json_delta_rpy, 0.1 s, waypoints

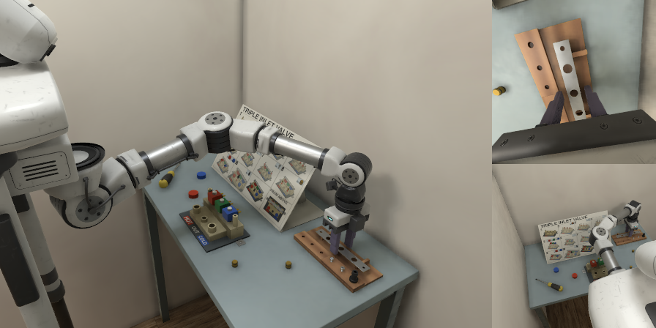R 792 -268 32, 0 0 -100, 100 0 0, 40. Base. Camera 208 -750 646, 46 75 -47, 86 -51 1

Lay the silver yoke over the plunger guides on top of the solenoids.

{"arm": {"position": {"x": -0.5, "y": -0.7, "z": -1.8}, "rotation": {"roll": -0.3, "pitch": 0.6, "yaw": 0.0}, "grip": 0.18}, "base": {"forward": -0.5, "left": 0.6, "turn_left": 0.0}}
